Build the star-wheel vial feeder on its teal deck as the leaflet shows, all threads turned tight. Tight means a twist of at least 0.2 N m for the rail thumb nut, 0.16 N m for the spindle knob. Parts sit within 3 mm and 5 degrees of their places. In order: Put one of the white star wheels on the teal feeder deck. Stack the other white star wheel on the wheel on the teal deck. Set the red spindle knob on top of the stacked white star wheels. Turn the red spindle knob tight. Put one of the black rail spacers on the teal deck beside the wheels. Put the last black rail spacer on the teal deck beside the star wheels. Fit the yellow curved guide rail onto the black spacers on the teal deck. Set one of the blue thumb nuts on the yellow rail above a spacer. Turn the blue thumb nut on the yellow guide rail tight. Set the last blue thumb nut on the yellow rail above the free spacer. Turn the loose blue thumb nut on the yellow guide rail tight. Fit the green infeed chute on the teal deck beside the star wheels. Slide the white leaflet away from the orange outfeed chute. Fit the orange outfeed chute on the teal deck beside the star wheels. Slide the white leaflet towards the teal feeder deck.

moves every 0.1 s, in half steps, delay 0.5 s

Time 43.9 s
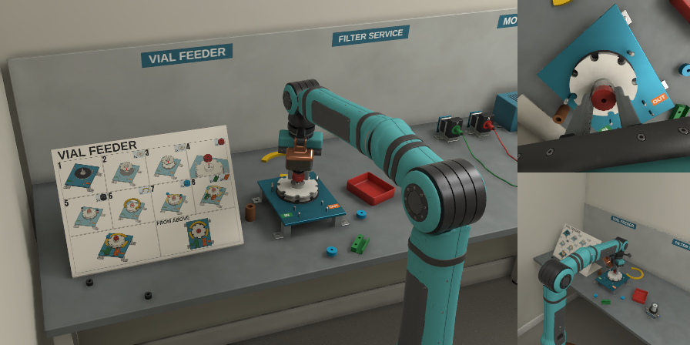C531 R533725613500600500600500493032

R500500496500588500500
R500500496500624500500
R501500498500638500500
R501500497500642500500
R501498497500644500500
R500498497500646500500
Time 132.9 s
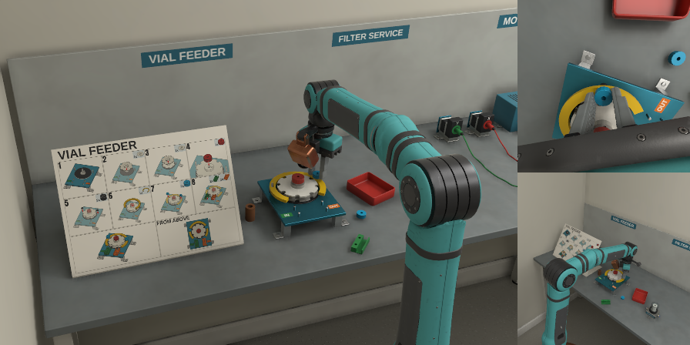C531 R547729624500600500573500432025

R502498496500652500500
R501498496500650500500
R502498496500650500500
R502498496500650500500
R501498496500652500500
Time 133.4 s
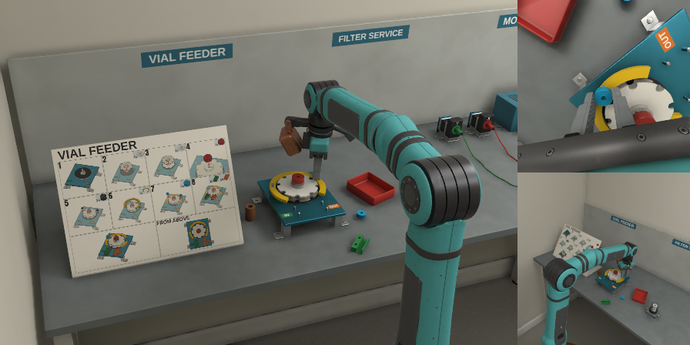C531 R547729624500600500479500402025

R502498496500652500500
R501498496500652500500
R500498496500652500500
R501498496500652500500
R500498496500652500500
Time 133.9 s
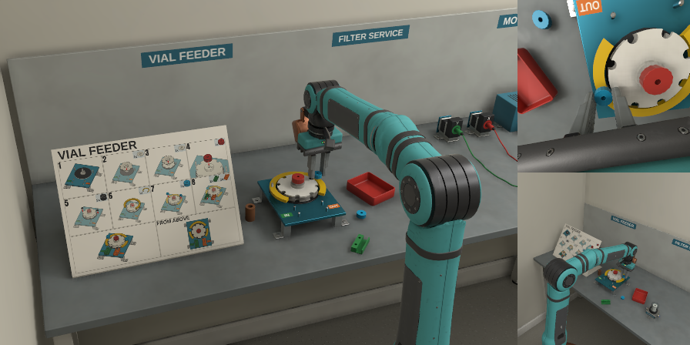C531 R547729624500600500405500468025

R499498496500652500500
R498498496500652500500
R500498496500652500500
R499498496500650500500
R499498496500650500500
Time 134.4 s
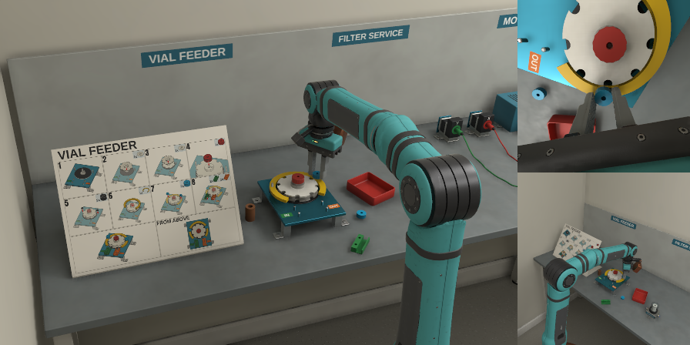C531 R547729624500600500424500565025

R500498496500650500500
R499498496500646500500
R499498498500620500500
R500498497500586500510
R500498497500548500508
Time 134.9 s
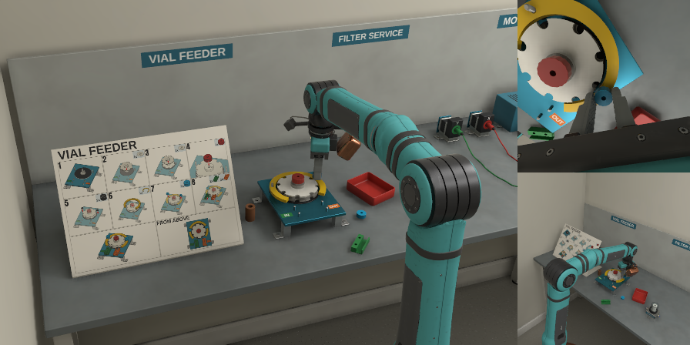C531 R547729624500600500517500599025

hold
R499496497502508501500
hold
hold
R501498498500500500500
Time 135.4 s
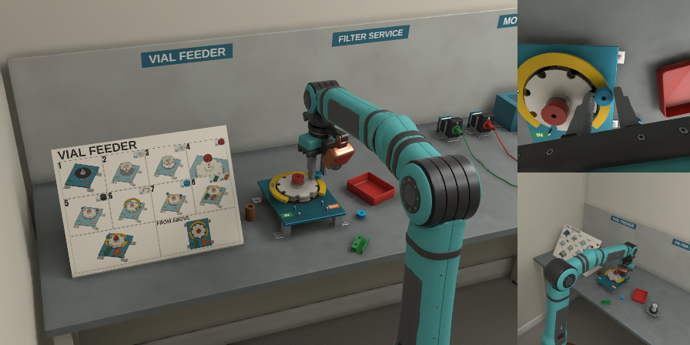C531 R547729624500600500584500554035

R501498498
hold
hold
R502496496500454500500
R502496496500410500500
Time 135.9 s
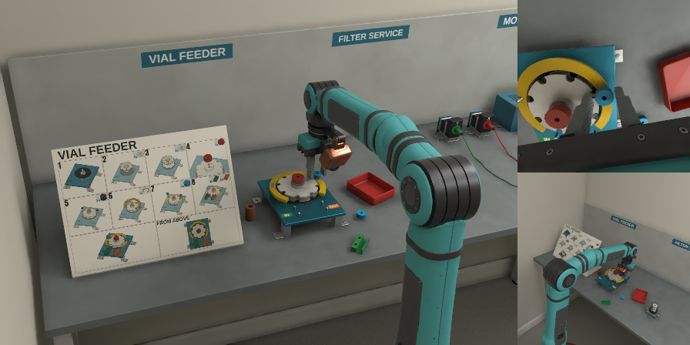C531 R547729624500600500588500548033

R501498498500372500500
R500498497500358500500
R500498497500352500500
R500496496500352500500
R499496498502352499500
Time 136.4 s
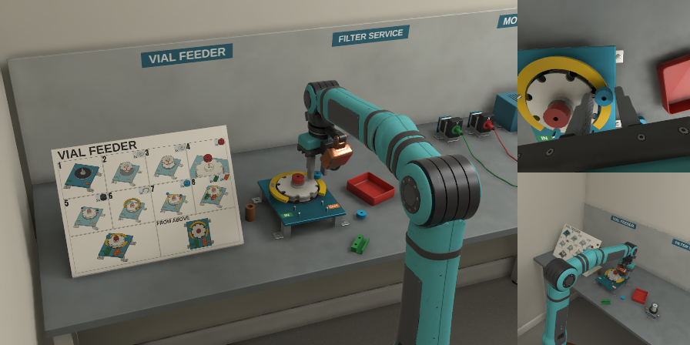C531 R547729624500600500583500556033

R500496498502352500500
R500498498502350500500
R501498496500350500500
R502498496500352500500
R500498497500352500500
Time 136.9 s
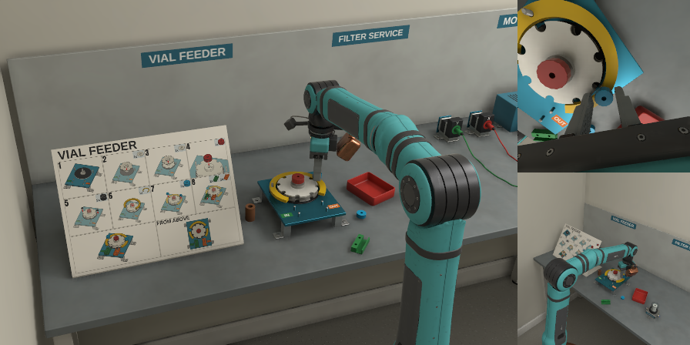C531 R547729624500600499501501600033

R500496497500352500500
R501496497501352502500
R501496498501352502500
R502498498500352502500
R500498498500350500500
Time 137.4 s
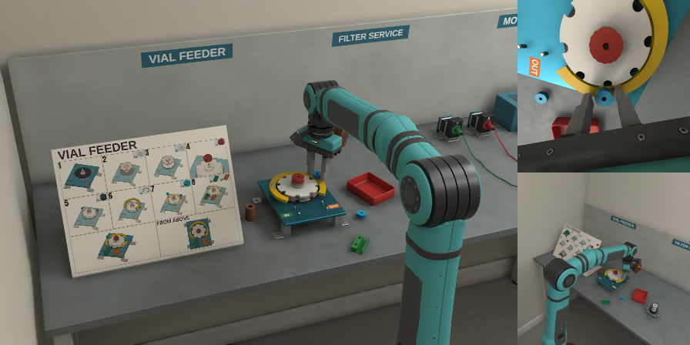C531 R547729624500600500415500553033

R499498497500350500500
R499498497500350500500
R500496497500352500500
R500496497500352500500
R501496497500352500500
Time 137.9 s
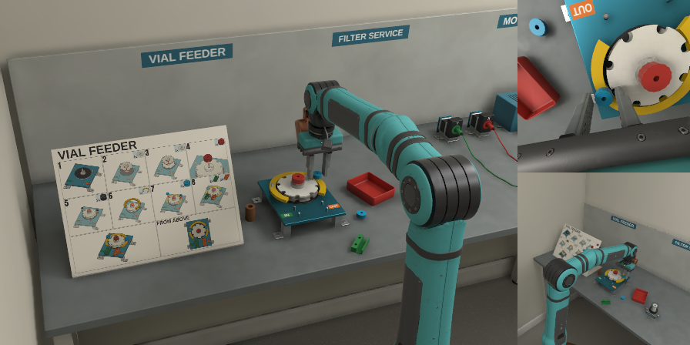C531 R547729624500600500410500457033

R502498498500352500500
R500498498500352500500
R500498498500352500500
R501498498500350500500
R501498498500350500500
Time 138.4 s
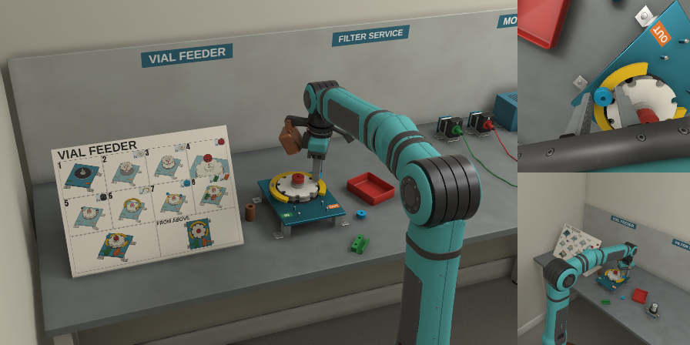C531 R547729624500600500489500401033

R500498497500350500500
R501496497500366500500
R499496498500398500500
R500496498500436500482
R500498498500468500500
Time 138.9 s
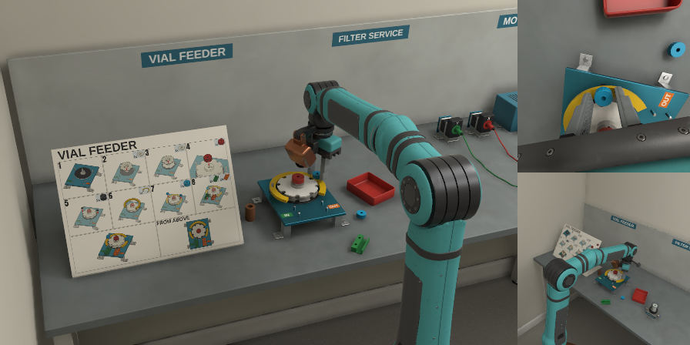C531 R547729624500600500579500438033

hold
hold
hold
hold
R500498496500546500500
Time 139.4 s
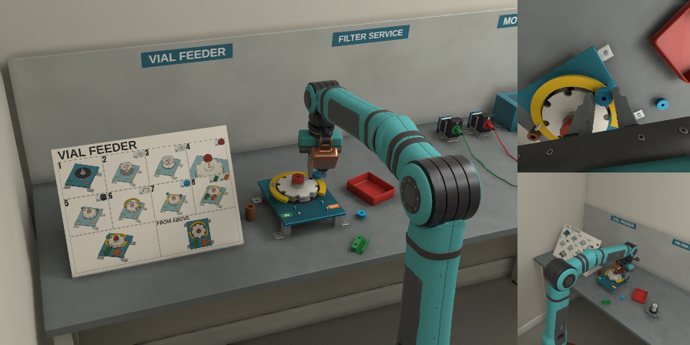C531 R547729624500600500600500509025

R500498496500592500500
R500498496500630500500
R500498496500644500500
R501498496500648500500
R501498497500652500500
R500498497500652500500
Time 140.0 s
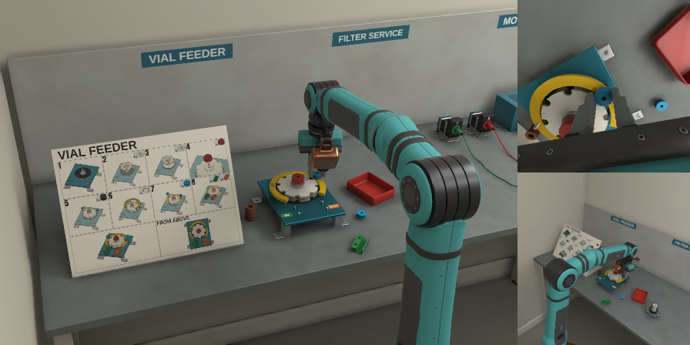C531 R547729624500600500600500502025

R500498497500652500500
R500498496500652500500
R501498496500652500500
R500498496500652500500
R500498496500650500500
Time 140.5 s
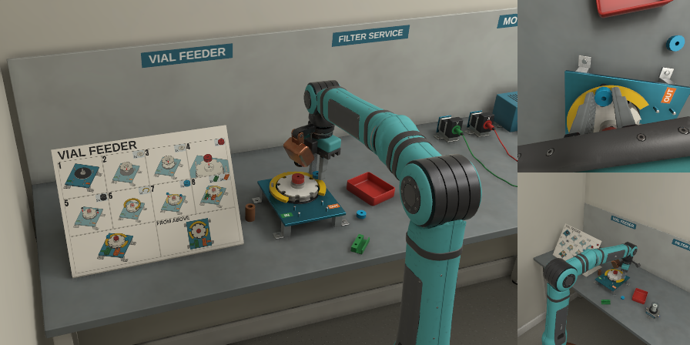C531 R547729624500600500558500418025

R501498496500650500500
R501498497500650500500
R500498497500652500500
R501498496500652500500
R500498496500652500500
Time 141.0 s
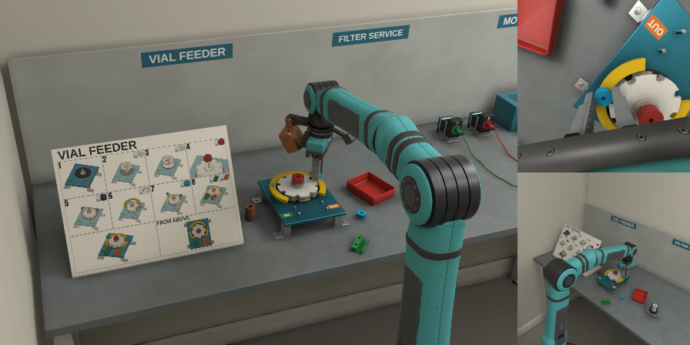C531 R547729624500600500459500409025

R501498496500652500500
R500498496500652500500
R501498496500652500500
R500498496500652500500
R501498497500652500500
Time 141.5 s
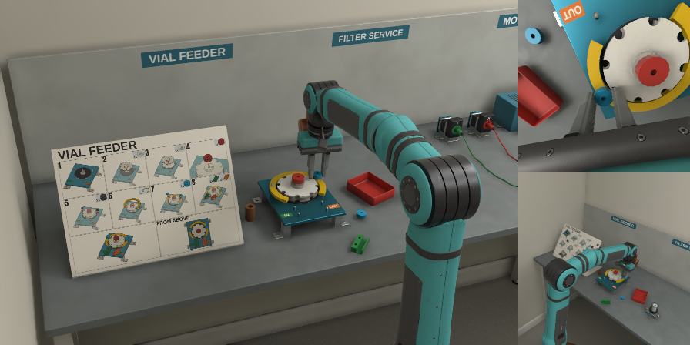C531 R547729624500600500401500488025

R500498497500652500500
R500498496500650500500
R501498496500650500500
R501498496500650500500
R500498496500652500500
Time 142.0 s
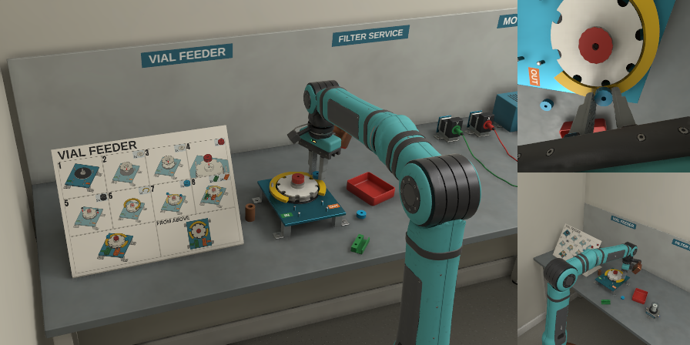C531 R547729624500600500439500579025

R501498496500646500500
R501498497500620500500
R500498497500586500510
R500498497500548500508
hold
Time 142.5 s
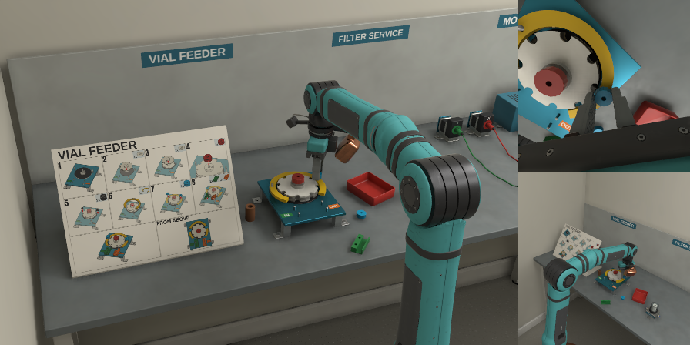C531 R547729624500600500536500593025

R499498497500508500500
hold
hold
R502496497
hold
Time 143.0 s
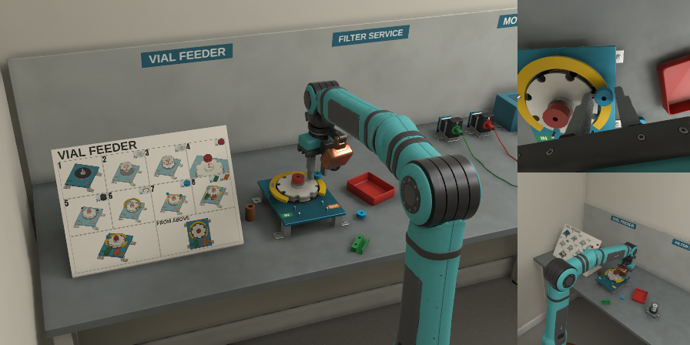C531 R547729624500600500587500550033

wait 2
R499498497500454500500
R499498497500410500500
R499498497500370500500
R501496498500356500500
R502496499503352500500
R501496497503352501500
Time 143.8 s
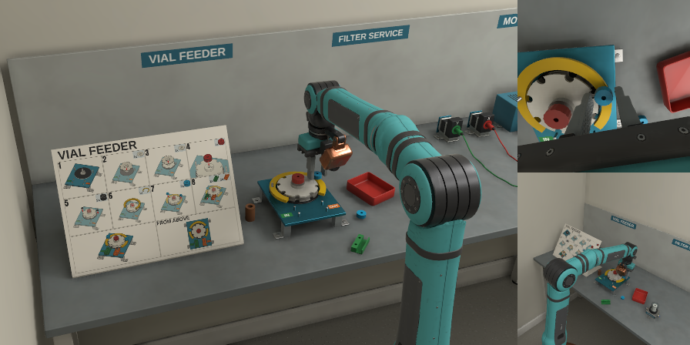C531 R547729624500600500587500548033

R501498497502352499500
R500498496500352500500
R500498498500350500500
R501498498500350500500
R501496498500350500500
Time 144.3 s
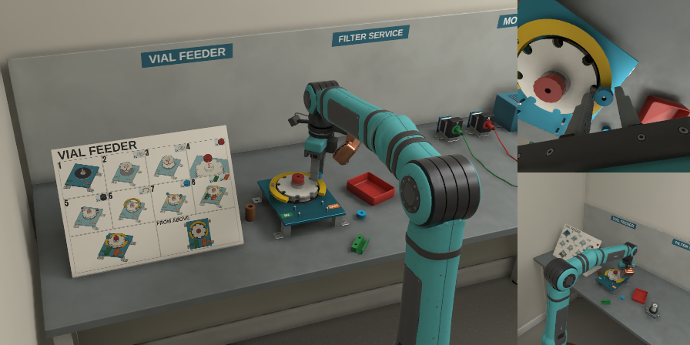C531 R547729624500600499530501595033

R500496497500352500500
R500496497501352502500
R501498497501352502500
R501498498500350502500
R500498498500350500500
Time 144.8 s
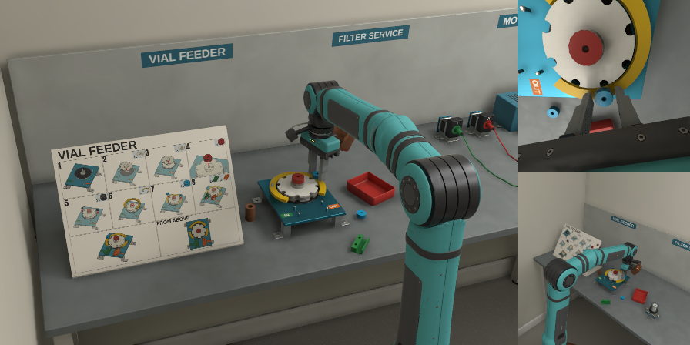C531 R547729624500600500435500576033

R500498498500350500500
R499496497500352500500
R500496496500352500500
R500496497500356500500
R501498497500384500500
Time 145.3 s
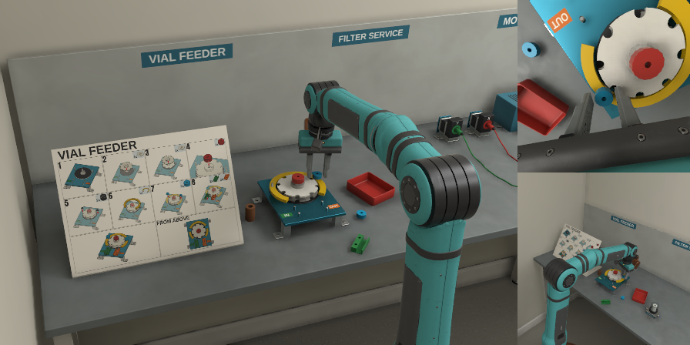C531 R547729624500600500401500485033

R501498497501418502482
R501498498500456502500
hold
R502496496500494500500
hold
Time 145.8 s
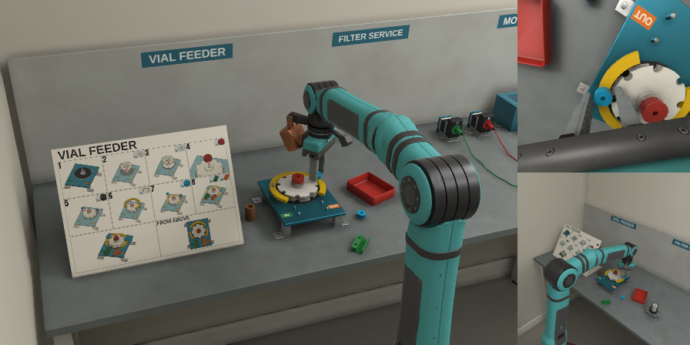C531 R547729624500600500461500408033

hold
R502496496500542500500
R502496496500584500500
R502496496500620500500
R501496496500632500500
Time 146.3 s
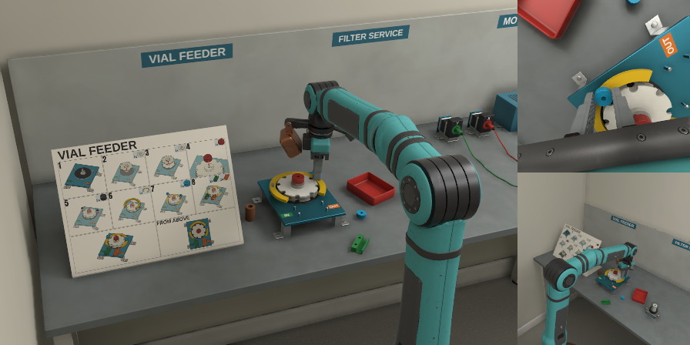C531 R547729624500600500497500400025

R500496496500638500500
R501496497500638500500
R502496496500640500500
R501496496500638500500
R500496496500638500500
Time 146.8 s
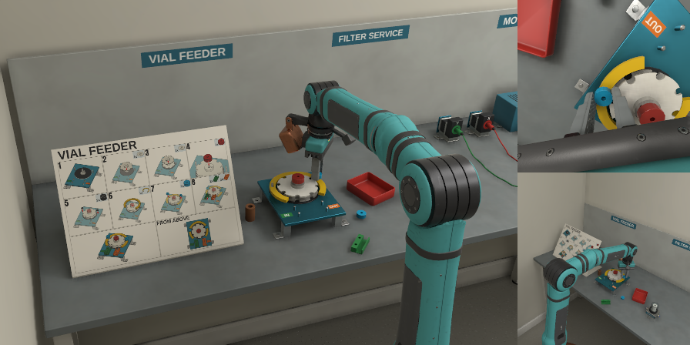C531 R547729624500600500457500410025

R501496496500638500500
R500496496500640500500
R500496496500638500500
R501496496500628500500
R500496496500614500500
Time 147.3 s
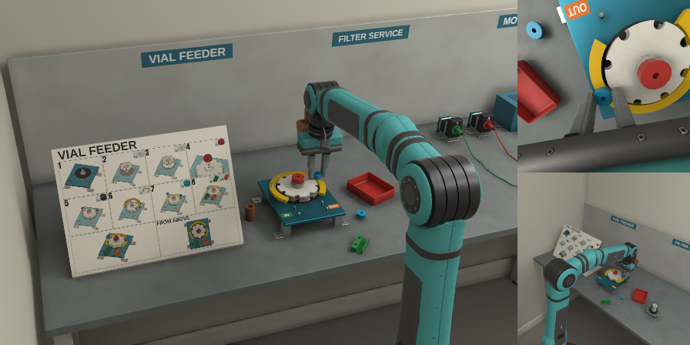C531 R547729624500600500402500480025

R499496496500604500500
R500496497500598500500
R501496496500584500500
R500496496499568502500
R500496496499556502500
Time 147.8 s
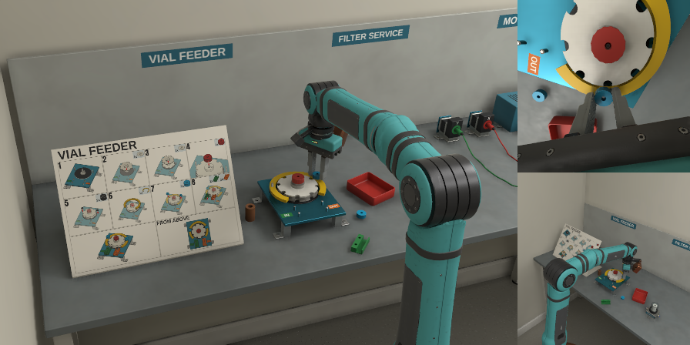C531 R547729624500600500424500565025

R499496496500550500500
R501496496500548500500
R501496496500548500500
R500496496500548500500
R500496496500548500500
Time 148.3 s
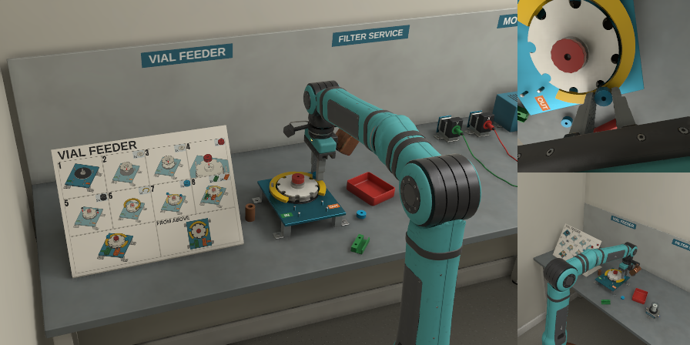C531 R547729624500600500472500596025

R502496496500548500500
R502496496500546500500
R501496496500534500500
hold
hold
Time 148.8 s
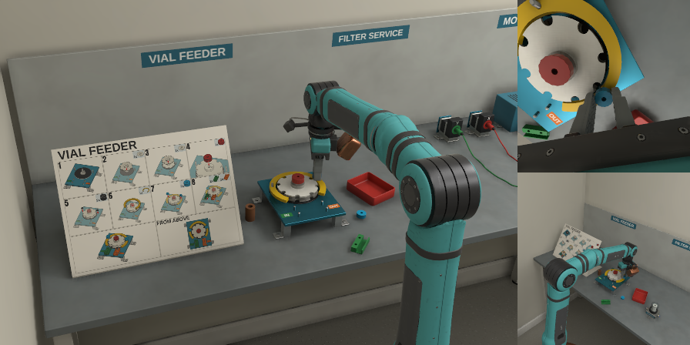C531 R547729624500600500503500600024

hold
hold
R501496496500504500510
R501496496500504500509
hold
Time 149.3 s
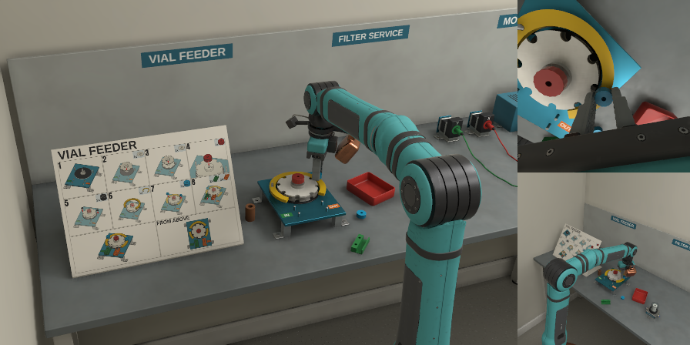C531 R547729624500600500526500597024

hold
hold
hold
R501480498500498500500
R505462494500494500511
R524448483500478500500
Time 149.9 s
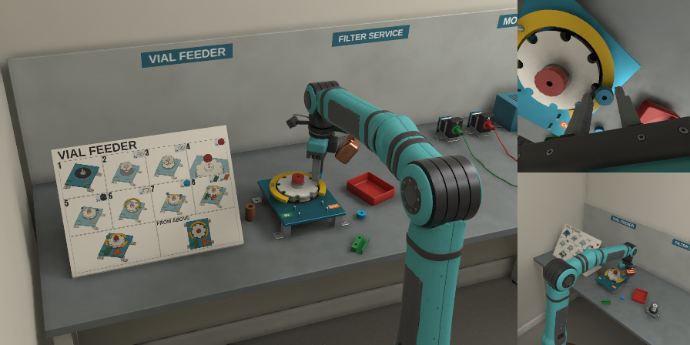C531 R547729623500600500527500596033

R547446466500460500500
R570458451500440500500
R583472443500424500500
R586488441500416500500
R584498444500412500500
R577514447500412498500
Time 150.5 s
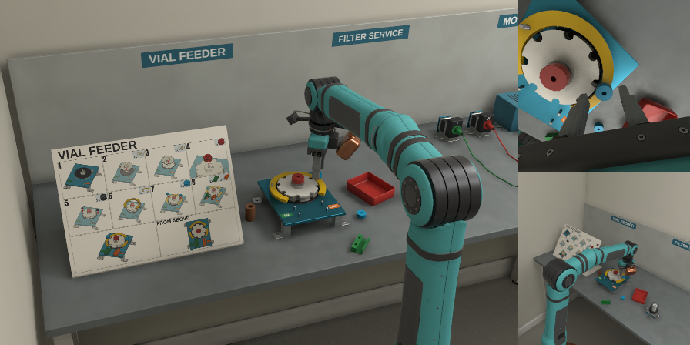C531 R548725623500600500524500597044

R572528450500412498500
R561550457501412498500
R553568462500412500500
R538584473500418500500
R526590480500426500500
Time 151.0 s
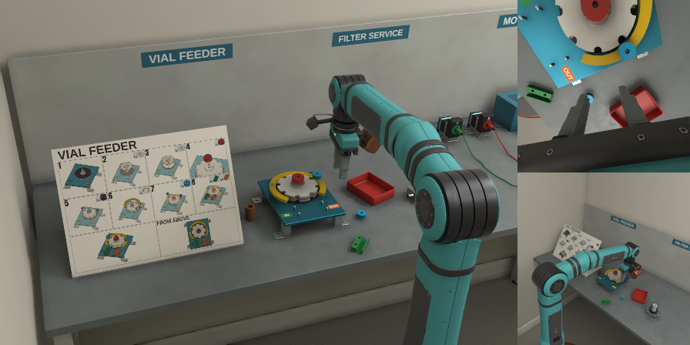C531 R562720613499600500476500597044

R513580488500444500500
R507562492500462500500
R504536495502480499500
hold
hold
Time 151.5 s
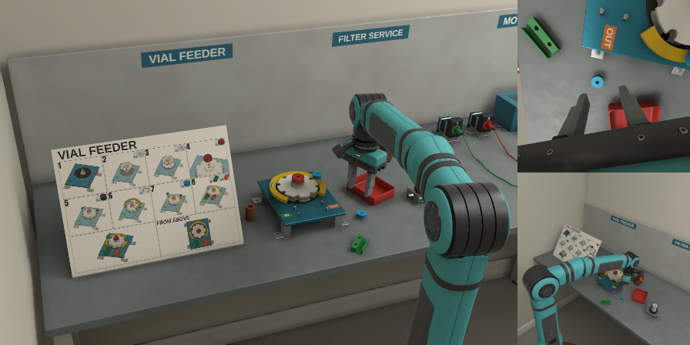C531 R574730606500600500426500567044

hold
hold
R501500497
R501504497
R503508496
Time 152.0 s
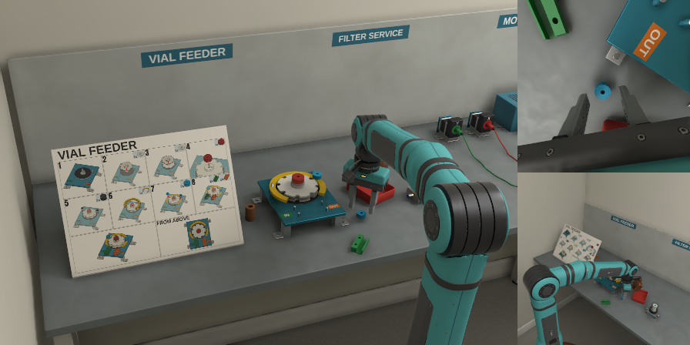C531 R576742604500600500411500545044

R503510496
R502510495
R500510496
R501510497
R499510498
R500508500
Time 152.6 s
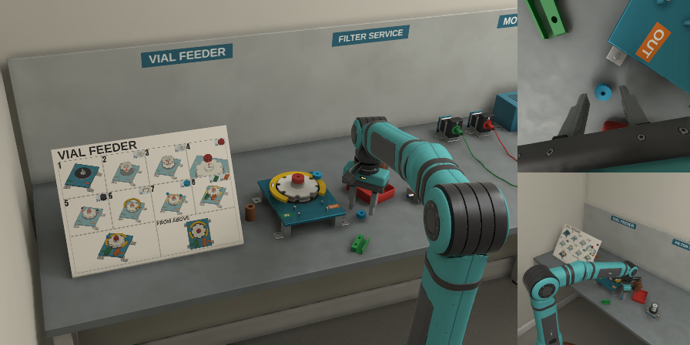C531 R576744604500600500411500545044

hold
R501500497
hold
R501498497500498500471
hold
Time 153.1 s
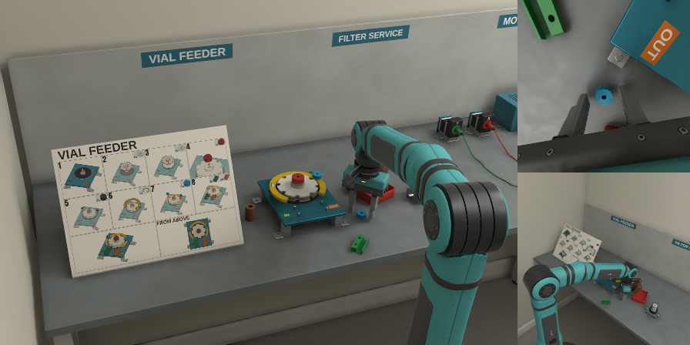C531 R577746604500600500411500545044

hold
hold
hold
hold
hold
hold
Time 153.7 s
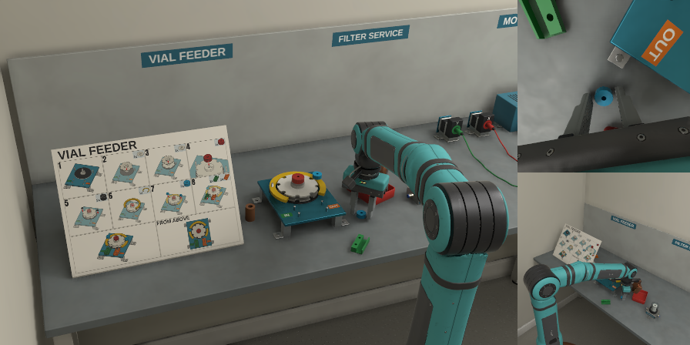C531 R577747604500600500410500544025

R500478496
R498456496503494501500
R491416500507478501500
R480386505514460502500
R457372511522440501500
R432374513528428500500
R406396515525418499500
R389420516520414496500
R375450518512412495500
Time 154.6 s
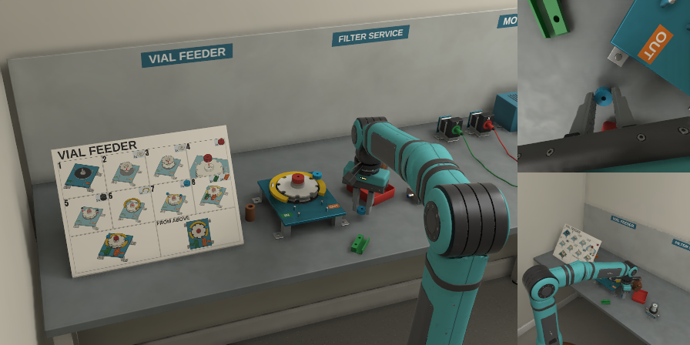C531 R576742604500600501409500541024

R369470519506412492500
R363486516500412490500
R362496514493412488500
R358504514486414487500
R360512512480418486500
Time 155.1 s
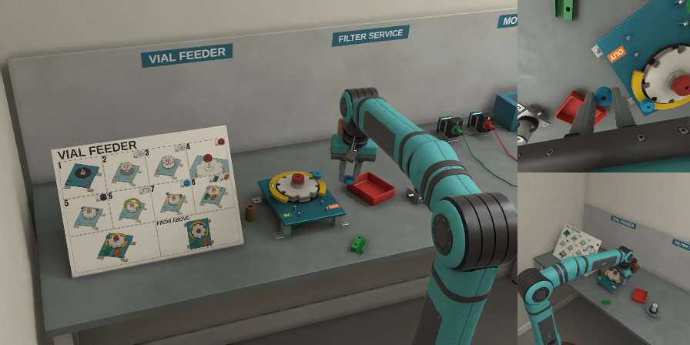C531 R563720607497599515400498495024

R371526510479430489500
R393538507481444490500
R427546504486462493500
R460544502493478497500
R483532499497490499500
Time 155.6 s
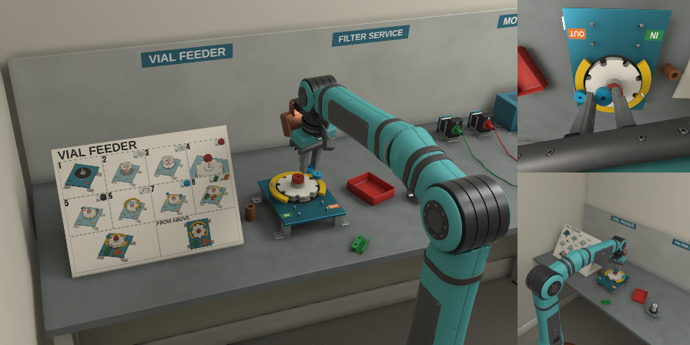C531 R537716610496599513421504439024

hold
hold
hold
hold
hold
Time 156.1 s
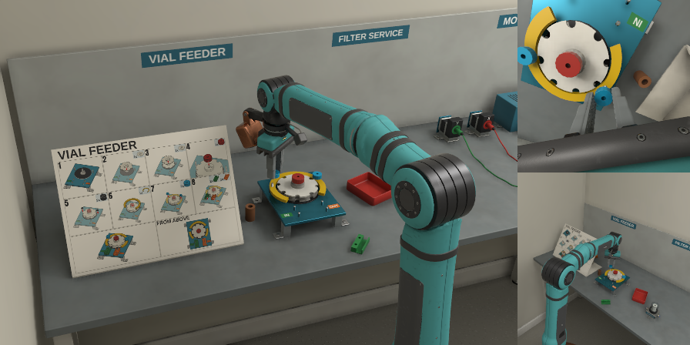C531 R517723612500600501449501414024

R501500497
R501502497
R501506497
R501506497
R501508497
R501508497
R501508497
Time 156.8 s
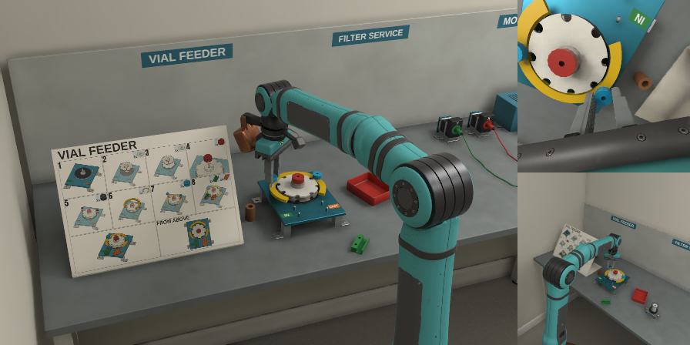C531 R516725612500600500450500413024

R501508497
R501506497
hold
hold
R501500497500542500500
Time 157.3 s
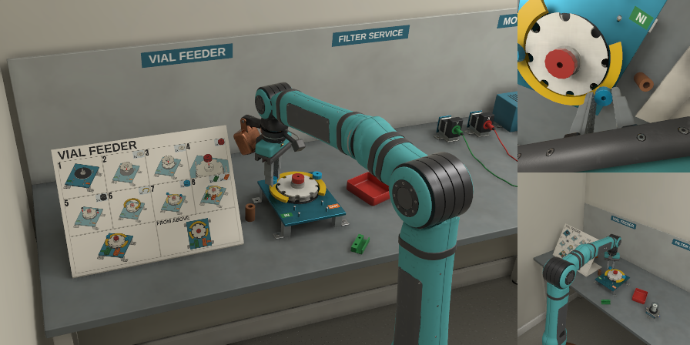C531 R516727612500600500450500413024

R501500497500582500500
R501500497500618500500
R502500496500632500500
R501500496500636500500
R502500497500638500500
